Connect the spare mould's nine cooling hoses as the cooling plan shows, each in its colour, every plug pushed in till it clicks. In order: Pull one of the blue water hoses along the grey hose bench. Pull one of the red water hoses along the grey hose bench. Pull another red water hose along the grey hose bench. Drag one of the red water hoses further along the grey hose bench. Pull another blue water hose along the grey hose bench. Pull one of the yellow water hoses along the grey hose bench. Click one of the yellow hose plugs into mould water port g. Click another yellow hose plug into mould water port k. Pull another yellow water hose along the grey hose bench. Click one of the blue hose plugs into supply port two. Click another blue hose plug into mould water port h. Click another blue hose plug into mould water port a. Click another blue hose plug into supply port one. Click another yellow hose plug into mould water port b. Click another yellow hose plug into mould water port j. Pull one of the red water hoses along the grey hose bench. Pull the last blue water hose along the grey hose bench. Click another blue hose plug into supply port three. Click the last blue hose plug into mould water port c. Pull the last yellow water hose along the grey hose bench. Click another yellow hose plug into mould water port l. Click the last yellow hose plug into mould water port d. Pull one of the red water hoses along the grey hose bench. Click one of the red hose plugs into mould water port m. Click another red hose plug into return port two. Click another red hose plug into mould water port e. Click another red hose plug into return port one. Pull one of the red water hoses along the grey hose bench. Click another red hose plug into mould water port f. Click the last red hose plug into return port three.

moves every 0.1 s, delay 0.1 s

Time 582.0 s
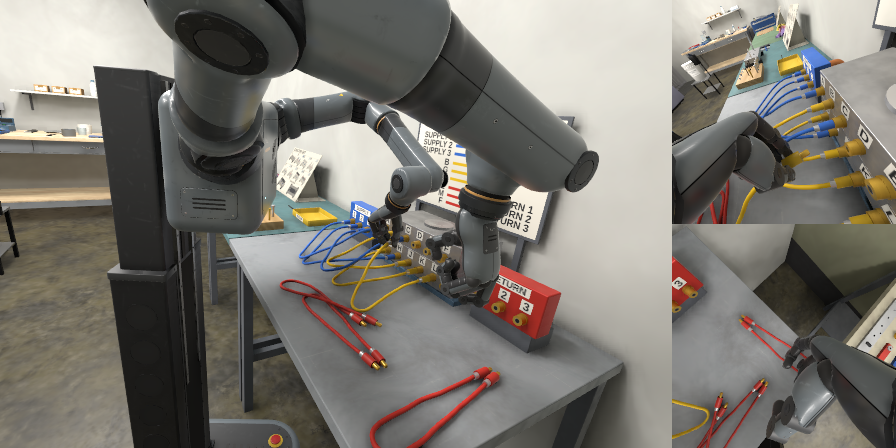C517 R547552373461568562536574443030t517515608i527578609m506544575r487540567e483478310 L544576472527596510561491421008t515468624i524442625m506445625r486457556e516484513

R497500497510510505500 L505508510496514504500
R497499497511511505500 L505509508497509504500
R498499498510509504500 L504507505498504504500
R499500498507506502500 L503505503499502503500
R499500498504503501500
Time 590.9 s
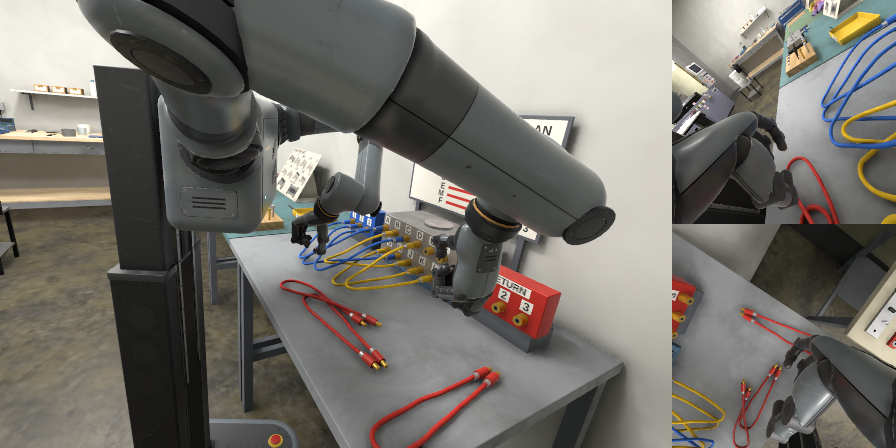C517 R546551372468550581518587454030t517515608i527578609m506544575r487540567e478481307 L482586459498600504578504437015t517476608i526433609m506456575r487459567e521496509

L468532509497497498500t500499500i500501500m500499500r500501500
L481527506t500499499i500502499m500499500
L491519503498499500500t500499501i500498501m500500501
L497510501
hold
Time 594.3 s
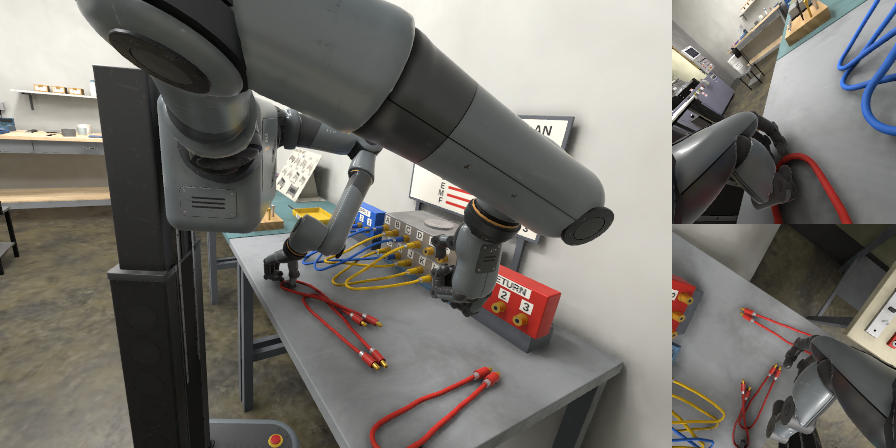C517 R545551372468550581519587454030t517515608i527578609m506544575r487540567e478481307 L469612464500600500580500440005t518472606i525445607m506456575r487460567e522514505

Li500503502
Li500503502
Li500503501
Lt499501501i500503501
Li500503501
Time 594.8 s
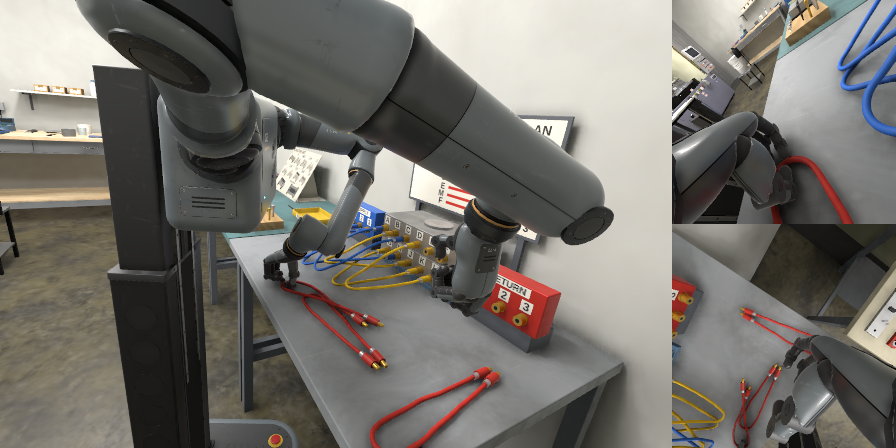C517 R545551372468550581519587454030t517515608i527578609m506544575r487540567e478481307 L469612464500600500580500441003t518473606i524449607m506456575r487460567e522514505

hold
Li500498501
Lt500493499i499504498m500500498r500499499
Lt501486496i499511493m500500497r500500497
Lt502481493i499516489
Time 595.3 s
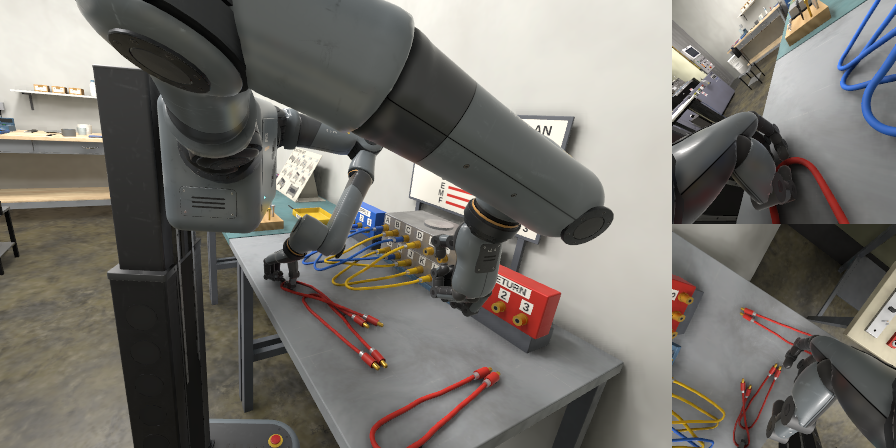C517 R545551372468550581519587454030t517515608i527578609m506544575r487540567e478481307 L469613464500600500580500441001t518471606i524450607m506456574r487460566e522514505

Lt502482493m500500497r500500497
Li499516489m500500497r500500497
Lt502483493i499517489m500500497r500500497
Lm500500497r500500497
Lt502482493m500500497r500500497
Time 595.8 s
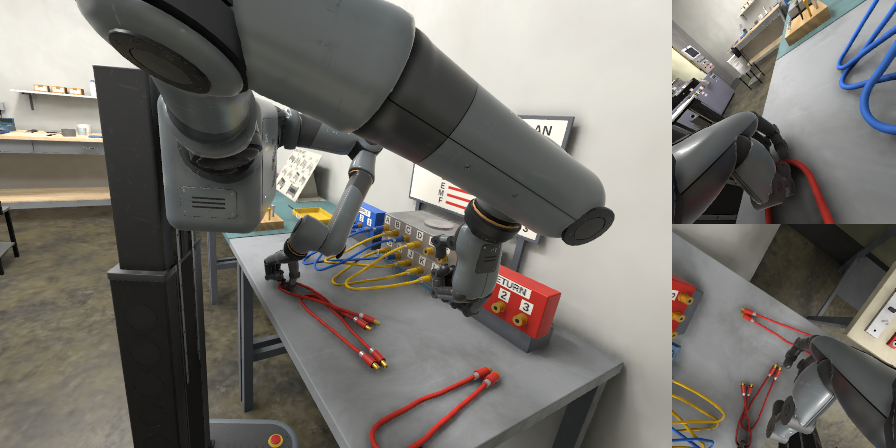C517 R545551372468550581518587454030t517515608i527578609m506544575r487540567e478481307 L469613464500600500580500441000t518468606i524451607m506456570r487460561e522514505

R500500501 Lt502482492m500500497
L501504501i499517488m500500497r500499498
L501501501500500501500m500500497r500499498
L501495501
L501488500501500501500t502480491i498518486m500499498r500499499
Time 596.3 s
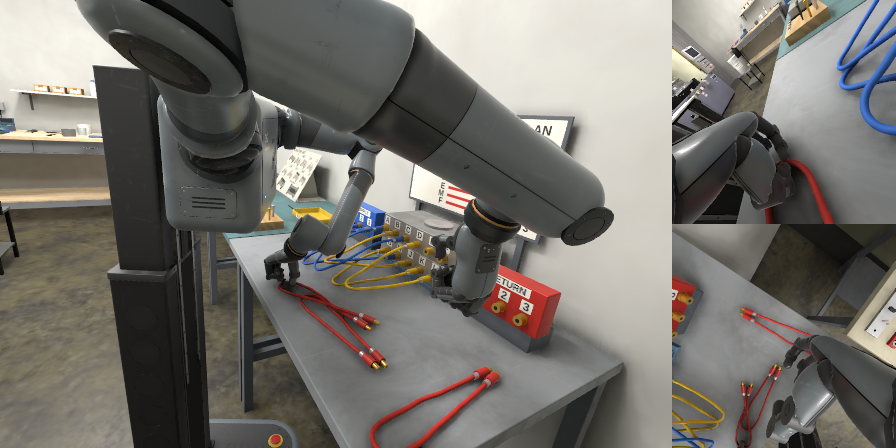C517 R545551372468550581518587454030t517515608i527578609m506544575r487540567e478481307 L469612464500600500580500441000t518468607i524451608m506456565r487459558e522513506

L502481498502501502500
L504476496502501502500t502479490i498519485r500498499
L507471493501500502500
L509468491501500502500t502479489
L510466490502500502500
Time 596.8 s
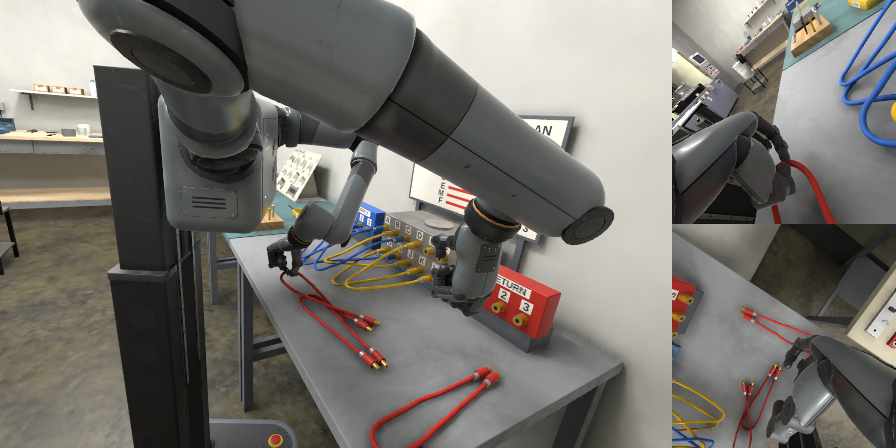C517 R545551372468550581518587454030t517515608i527578609m506544575r487540567e478481307 L472599462496600502580504440000t518468608i524452609m506455563r486457556e522504508

L511464489502500502500
L512463488502500502500
L512463488502500502500
L511464489502500502500
L511464489502500503500t503478489e497479498
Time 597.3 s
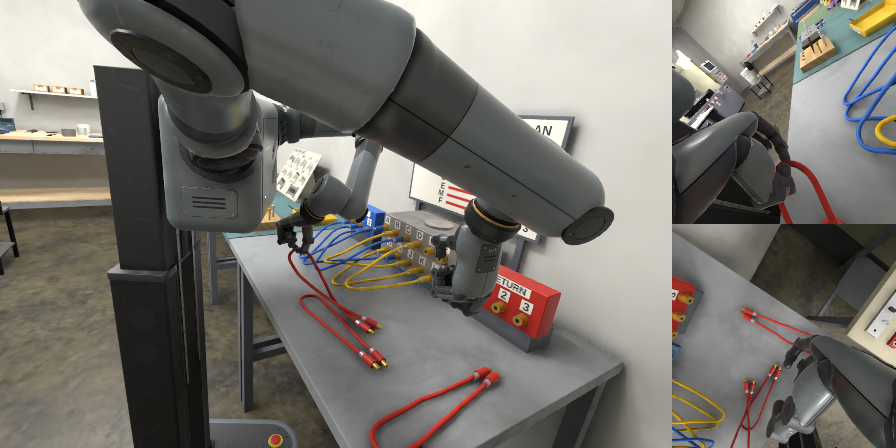C517 R545551372468550581518587454030t517515608i527578609m506544575r487540567e478481307 L478579456493600506580509441000t518468608i524452609m506455563r486457556e520493508

L512463489502500503500
L513463488502500502500
L513464488
L513465488501500501500
L514465488502500502500i499519483
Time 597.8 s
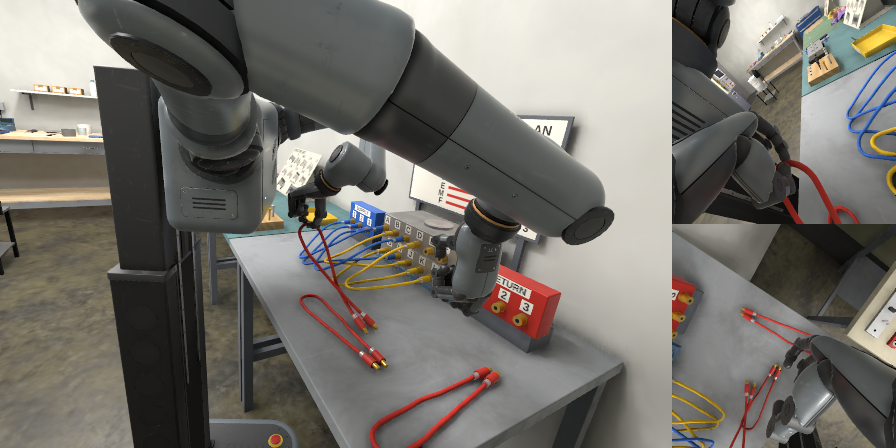C517 R546551372468550581518587454030t517515608i527578609m506544575r487540567e478481307 L485559450489599508580514441000t518468608i524451609m506455563r486457556e518483507

L514465488
L515465487501500501500
L515465487501500501500
L515465487
L515465488501500501500e496484490
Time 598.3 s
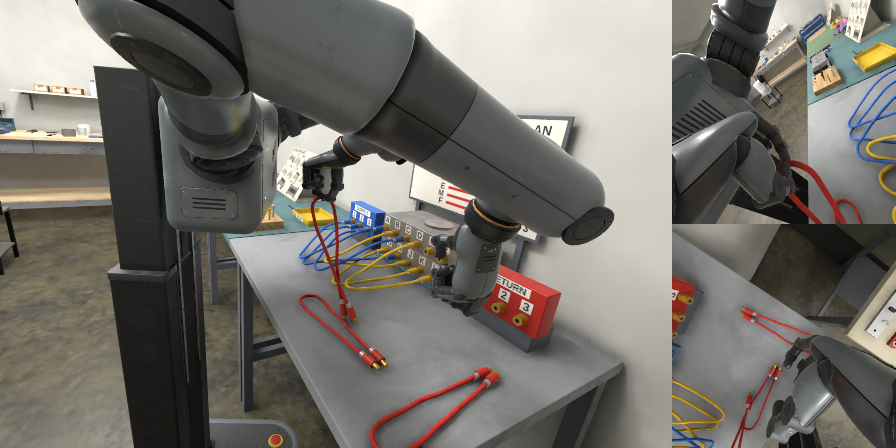C517 R546551372468550581518587454030t517515608i527578609m506544575r487540567e478481307 L494539444486599510579517441000t518468608i524452609m506455563r486457556e517476504

L514466488
L513469488
L511473490501501501500
L510477492
L508483494t503478488
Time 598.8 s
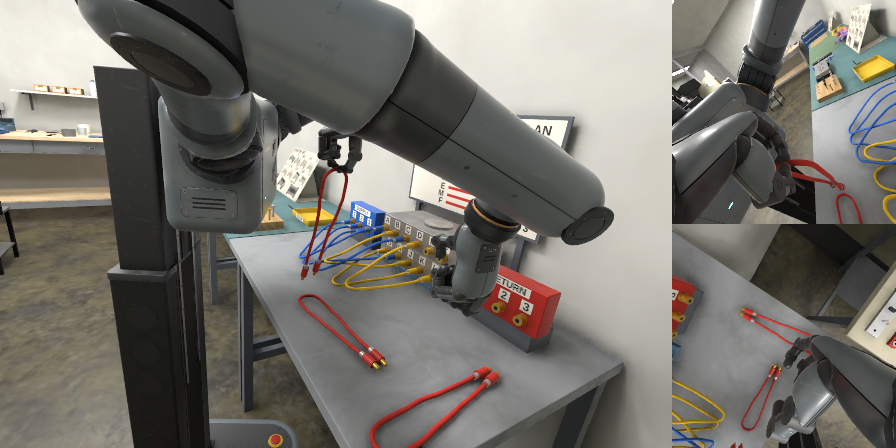C517 R545551372468550581518587454030t517515608i527578609m506544575r487540567e478481307 L501522438484598511578520441000t518468608i524452609m506455563r486457556e516470499

L505487496
L504490497e496491496
L503493498e494488496
L501496498e496492497
Le498497499
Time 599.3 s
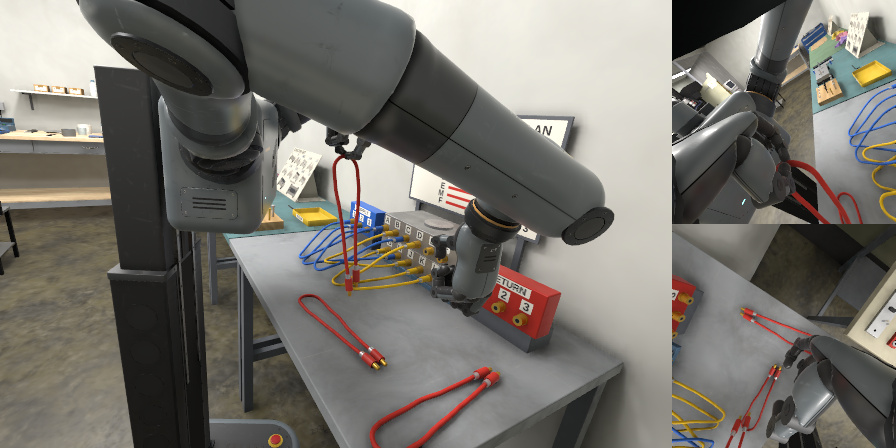C517 R545551372468550581518587454030t517515608i527578609m506544575r487540567e478481307 L504516436484598512578520441000t518468608i524452609m506455563r486457556e514466496

hold
hold
hold
hold
hold
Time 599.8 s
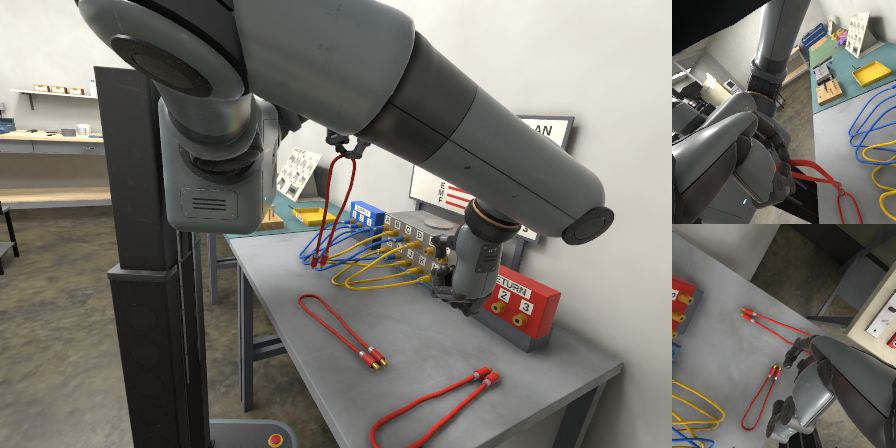C517 R546551373468550581518587454030t517515608i527578609m506544575r487540567e478482307 L504516436484598512578520441000t518468608i524452609m506455563r486457556e514466496

hold
hold
hold
hold
hold
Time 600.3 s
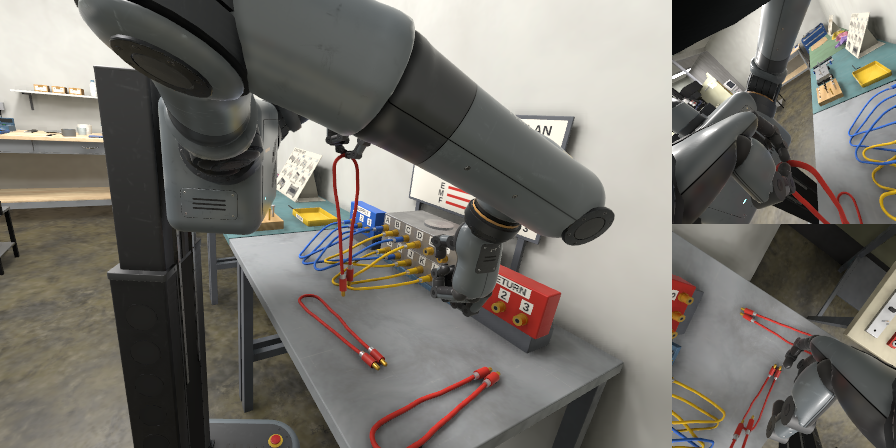C517 R546551372468550581518587454030t517515608i527578609m506544575r487540567e478482307 L504516436484598512578520441000t518468608i524452609m506455563r486457556e514466496

hold
hold
hold
hold
hold
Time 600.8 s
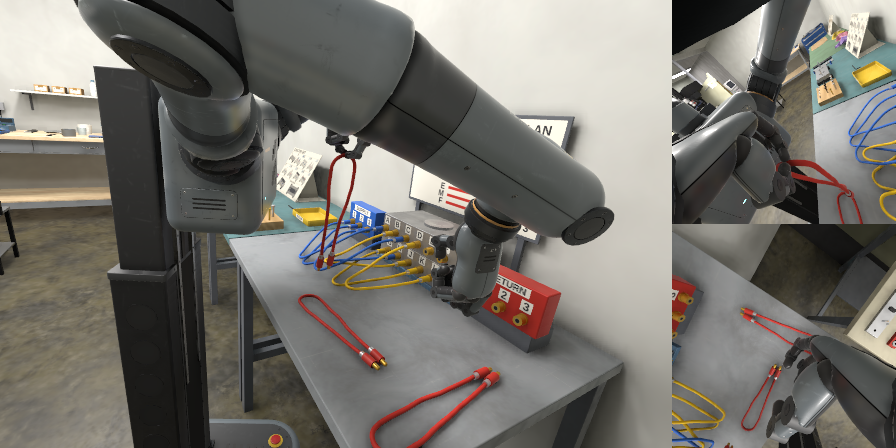C517 R546551372468550581518587454030t517515608i527578609m506544575r487540567e478482307 L504516436484598512578520441000t518468608i524452609m506455563r486457556e514466496

hold
hold
hold
hold
hold
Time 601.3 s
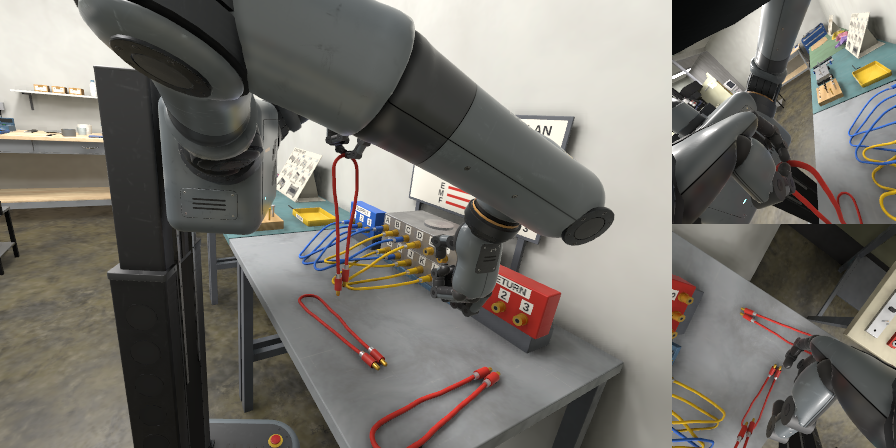C517 R546551372468550581518587454030t517515608i527578609m506544575r487540567e478482307 L504516436484598512578520441000t518468608i524452609m506455563r486457556e514466496

hold
hold
hold
hold
hold
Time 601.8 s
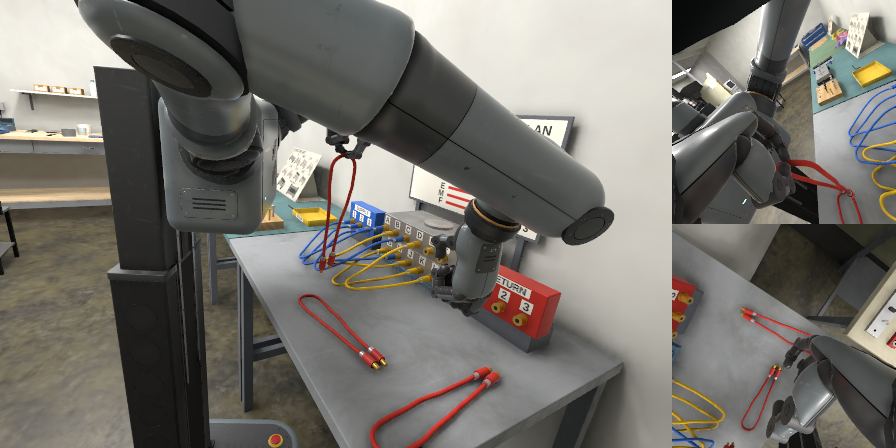C517 R546551372468550581518587454030t517515608i527578609m506544575r487540567e478482307 L504516436484598512578520441000t518468608i524451609m506455563r486457556e514466496

hold
hold
hold
hold
hold
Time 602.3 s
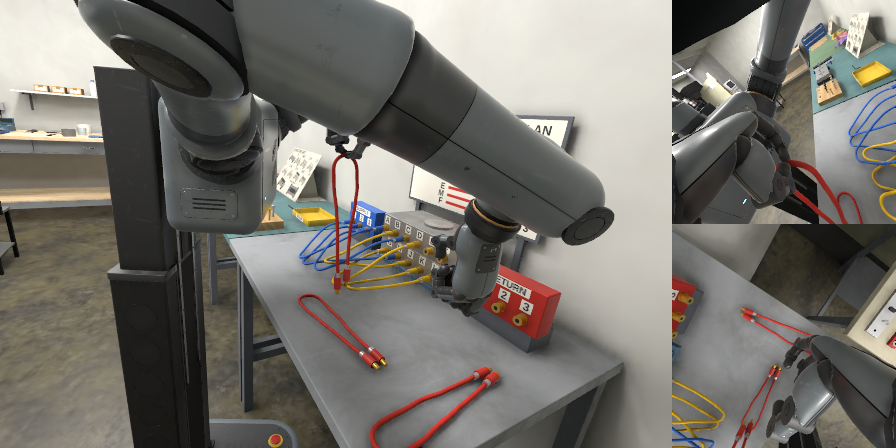C517 R546551372468550581518587454030t517515608i527578609m506544575r487540567e478482307 L504516436484598512578520441000t518468608i524452609m506455563r486457556e514466496

hold
hold
hold
hold
hold
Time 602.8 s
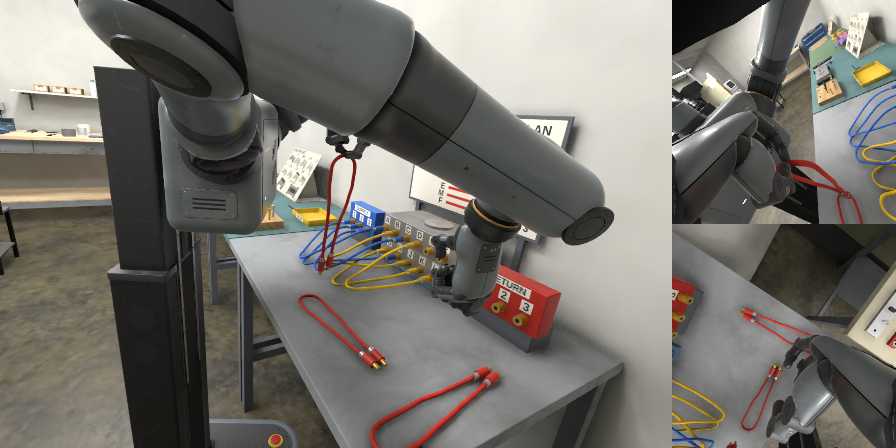C517 R546551372468550581518587454030t517515608i527578609m506544575r487540567e478482307 L504516436484598512578520441000t518468608i524451609m506455563r486457556e514466496

hold
hold
hold
hold
hold
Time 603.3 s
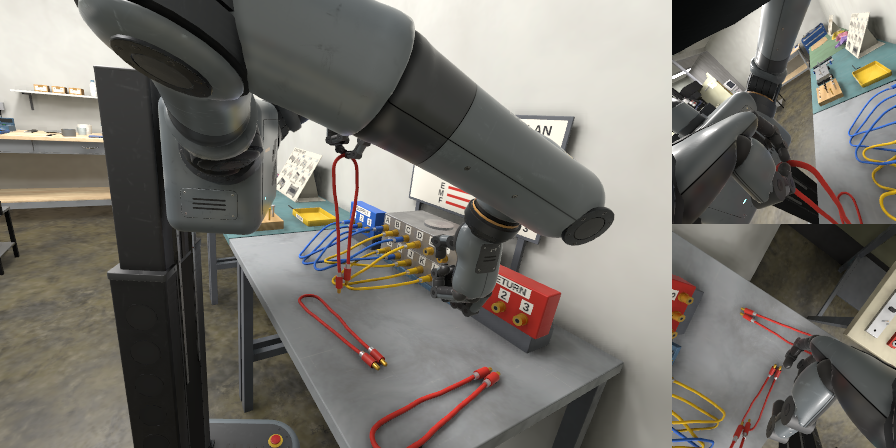C517 R546551372468550581518587454030t517515608i527578609m506544575r487540567e478482307 L504516436484598512578520441000t518468608i524452609m506455563r486457556e514466496

hold
hold
hold
hold
hold
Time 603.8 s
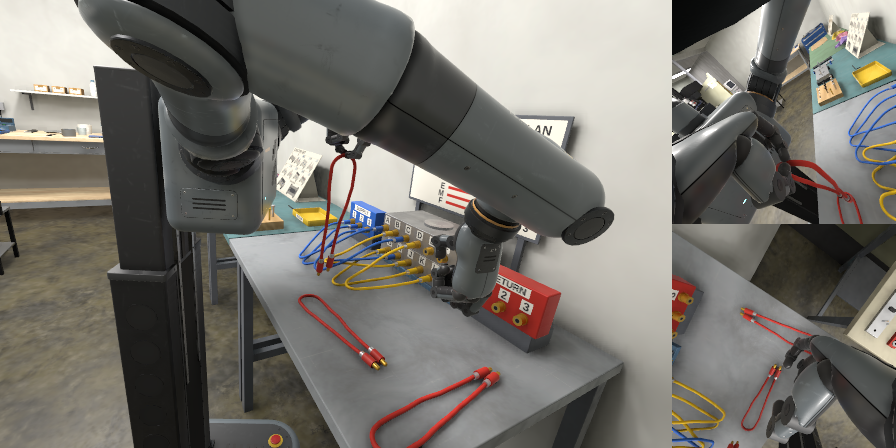C517 R546551372468550581518587454030t517515608i527578609m506544575r487540567e478482307 L504516436484598512578520441000t518468608i524452609m506455563r486457556e514466496

hold
hold
hold
hold
hold
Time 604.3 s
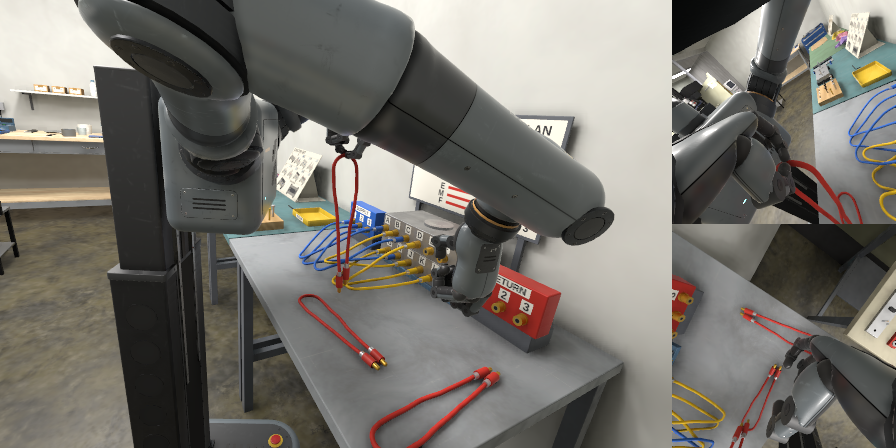C517 R546551372468550581518587454030t517515608i527578609m506544575r487540567e478482307 L504516436484598512578520441000t518468608i524452609m506455563r486457556e514466496

hold
hold
hold
hold
hold
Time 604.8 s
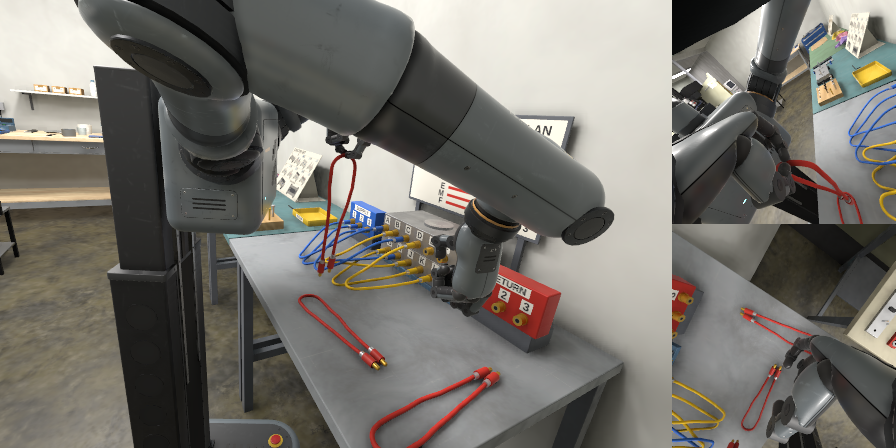C517 R546551372468550581518587454030t517515608i527578609m506544575r487540567e478482307 L504516436484598512578520441000t518468608i524452609m506455563r486457556e514466496

hold
hold
hold
hold
hold
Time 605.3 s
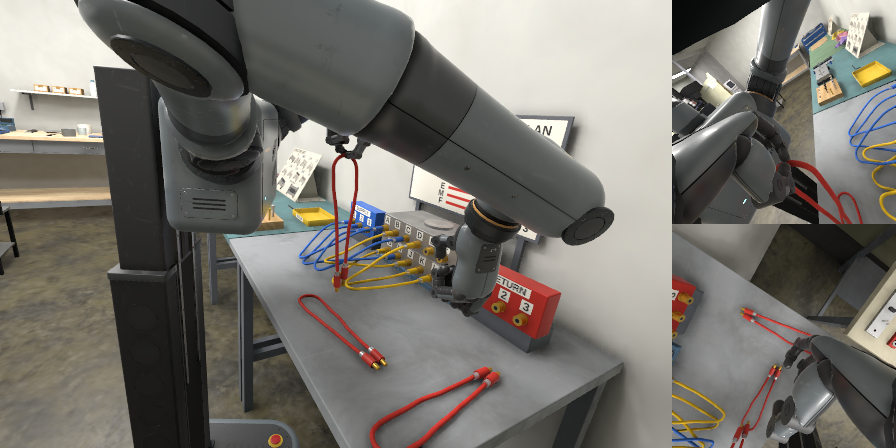C517 R546551372468550581518587454030t517515608i527578609m506544575r487540567e478482307 L504516436484598512578520441000t518468608i524452609m506455563r486457556e514466496

hold
hold
hold
hold
hold
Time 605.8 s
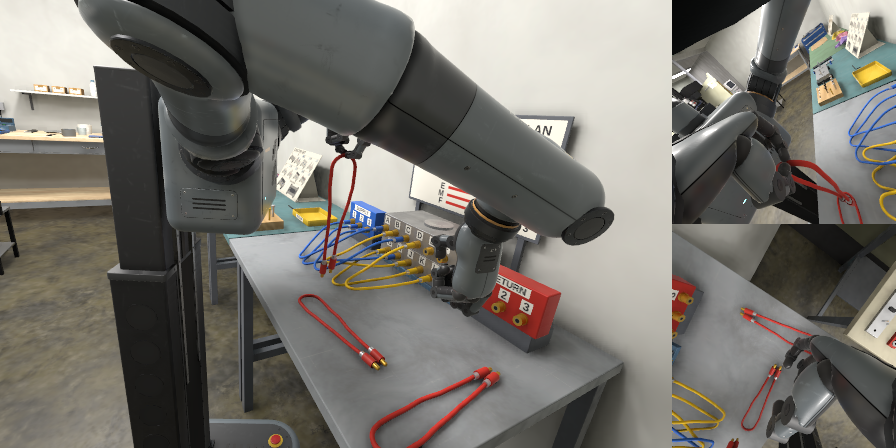C517 R546551372468550581518587454030t517515608i527578609m506544575r487540567e478482307 L504516436484598512578520441000t518468608i524452609m506455563r486457556e514466496

hold
hold
hold
hold
hold
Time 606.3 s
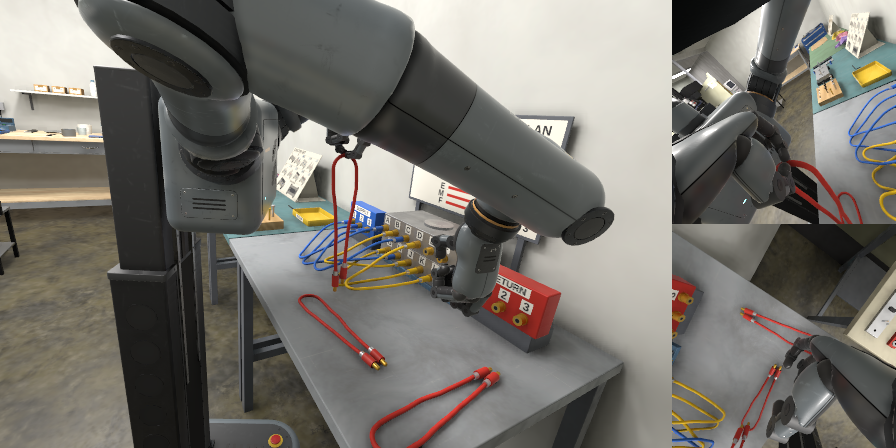C517 R546551372468550581518587454030t517515608i527578609m506544575r487540567e478482307 L504516436484598512578520441000t518468608i524452609m506455563r486457556e514466496

hold
hold
hold
hold
hold
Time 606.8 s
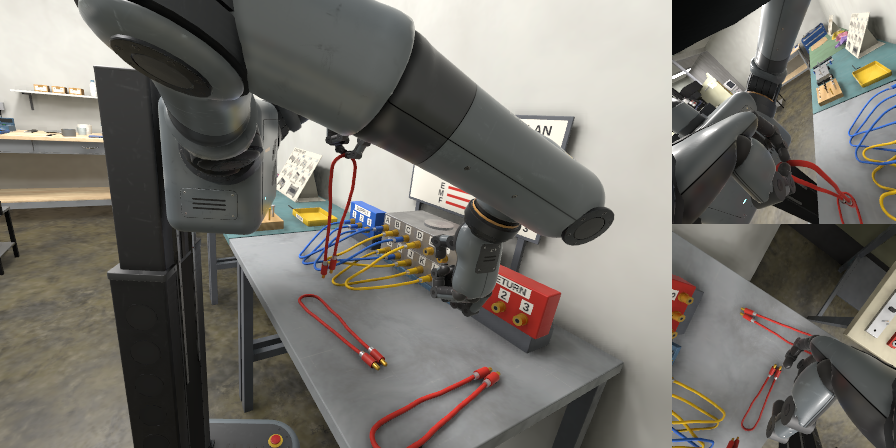C517 R546551372468550581518587454030t517515608i527578609m506544575r487540567e478482307 L504516436484598512578520441000t518468608i524452609m506455563r486457556e514466496

L502500500500499500500
L504500500500498500500
L507501500500496501500
L510502499499494501500
L513502498498493501500
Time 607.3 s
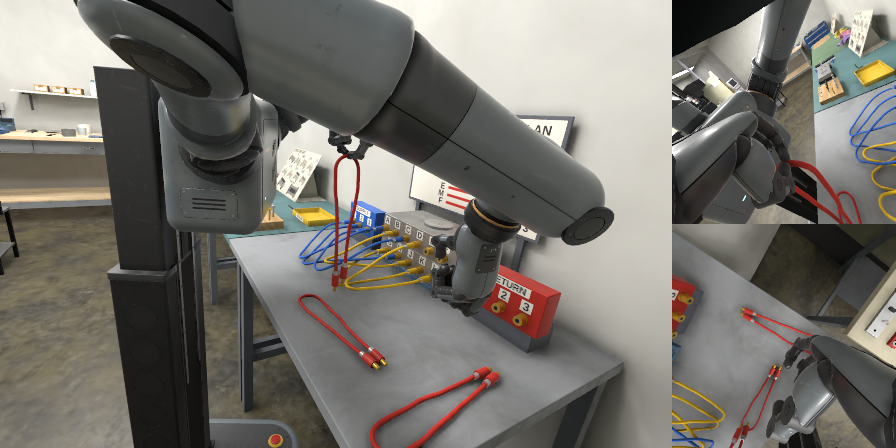C517 R545551372468550581518587454030t517515608i527578609m506544575r487540567e478482307 L506516436483598511581520445000t518468608i524451609m506455563r486457556e514467497

L516503497498492501500
L520504497497489501500
L524504496497487501500
L528505496497485502500
L530506496496484502500
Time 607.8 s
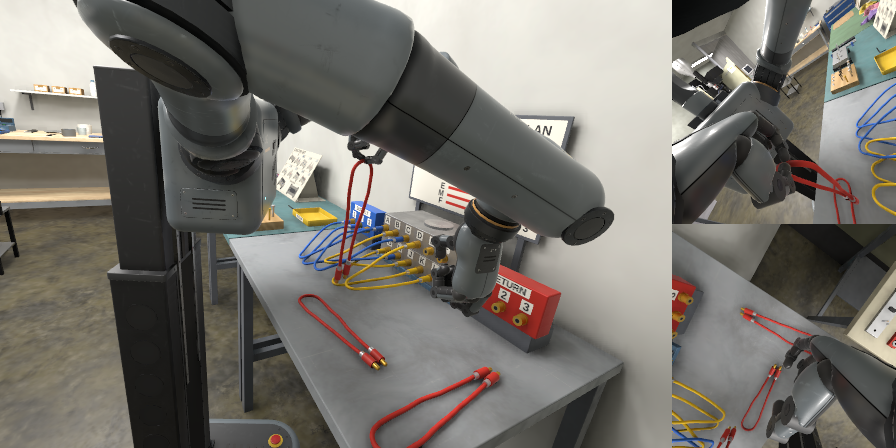C517 R545551372468550581518587454030t517515608i527578609m506544575r487540567e478482307 L517518434479598502590520461000t518468608i524451609m506455563r486457556e516472499

L531506495496484501500
L532506495496483501500e503507502
L532506495495482501500
L532506495495482500500
L531506496495483499500
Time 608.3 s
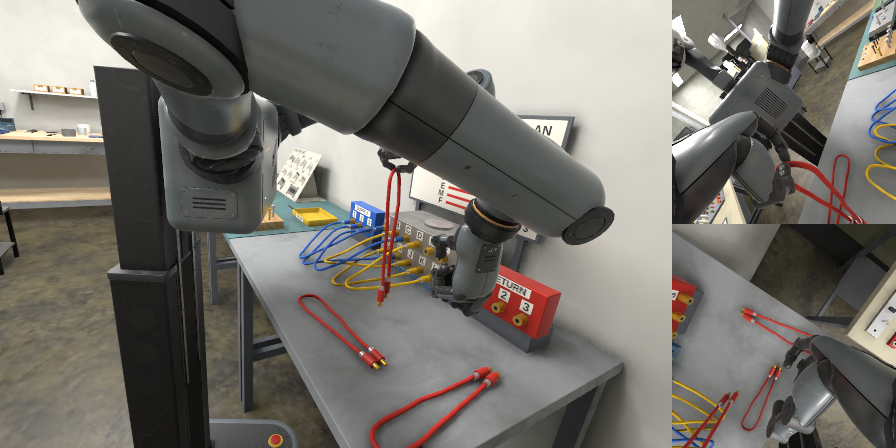C517 R546551372468550581518587454030t517515608i527578609m506544575r487540567e478481307 L535522432478597487597521491000t518468608i524451609m506455563r486457556e519477500

L531506495495483499500
L532506495495482499500
L531506495495482499500
L531506495495483499500
L529508494496483499500
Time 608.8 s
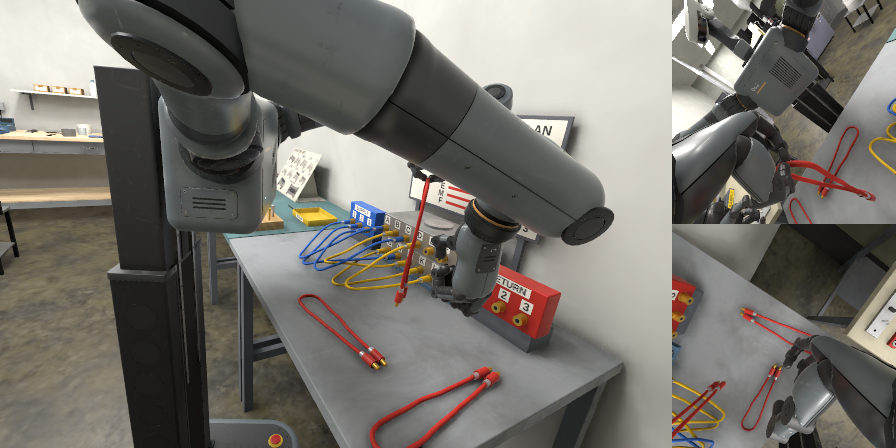C517 R546551372468550581518587454030t517515608i527578609m506544575r487540567e478481307 L553526430486595473595520522000t518467608i524451609m506455563r486457556e521484501

L517517490497484498500
L503525486498486498500
L486530484500492499500e498504510
L473532484502497499500
L466532485503499500500
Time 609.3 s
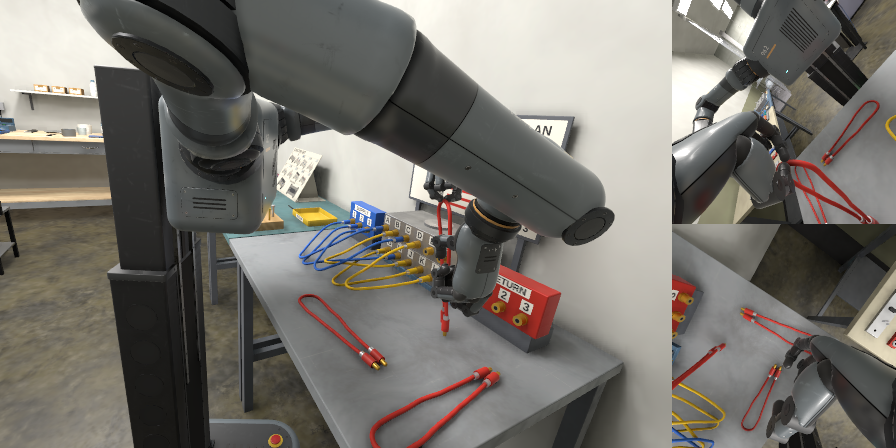C517 R546552373468550581518587454030t517515608i527578609m506544575r487540567e478482307 L556538423495595468588519543000t518467608i524451609m506455563r486457556e520487505

L465532485504501500500t503479488
L466532485504501500500
L466531485504501500500
L465530485505501500500
L465530484505501500500
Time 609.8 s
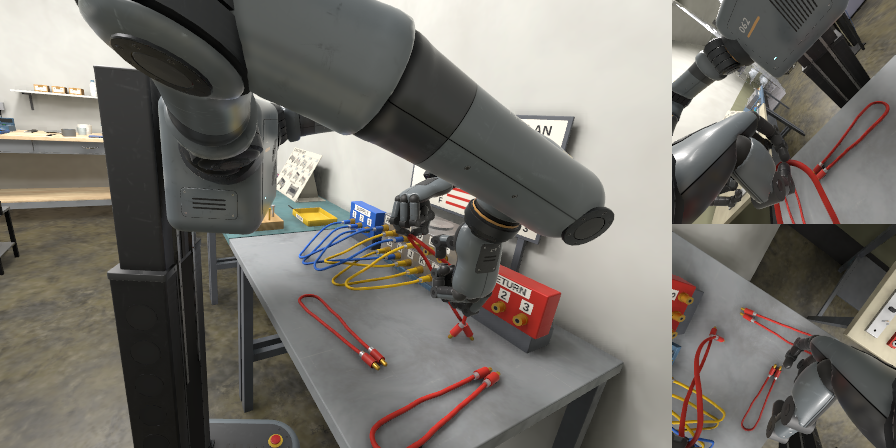C517 R546551372468550581518587454030t517515608i527578609m506544575r487540567e478482307 L538556414495597476589515544000t518467608i524451609m506455563r486457556e522491503

L466531484505501500500
L468533486506500500500
L471534487506500499500e504505481
L473536488505500499500e504507479
L474538488505501499500
